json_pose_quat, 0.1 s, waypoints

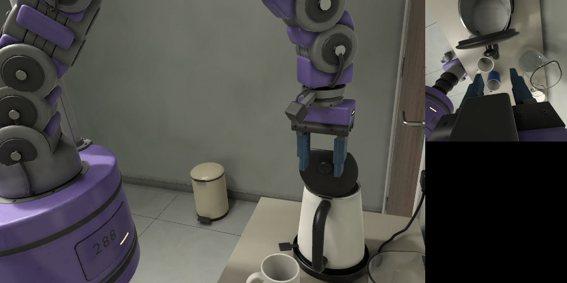R 559 170 320, -1 1 -100, 98 -20 -1, 52. Camera 592 -364 603, -39 84 -38, 92 37 -12
{"arm": {"position": [0.559, 0.170, 0.320], "rotation": [0.007, -0.775, -0.632, 0.002], "gripper": 0.052}}

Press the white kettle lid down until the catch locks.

{"arm": {"position": [0.560, 0.172, 0.314], "rotation": [0.004, -0.771, -0.637, 0.001]}}
